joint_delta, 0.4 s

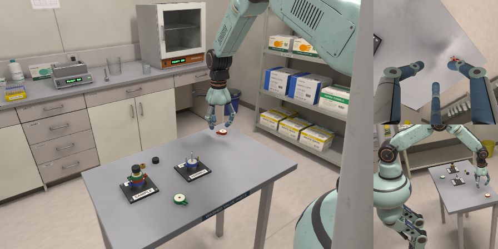R joints 10 51 79 2 43 62, 562 -107 79, -1 0 -100, 28 -96 -1, 55, tips 0 -35 147, 31 18 147, -30 18 147. Torso joints 272. Base. Camera -145 427 524, 78 -43 -45, -50 -86 -3

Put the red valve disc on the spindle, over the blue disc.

R539593355505553489501i500500500m500500500 B500500500
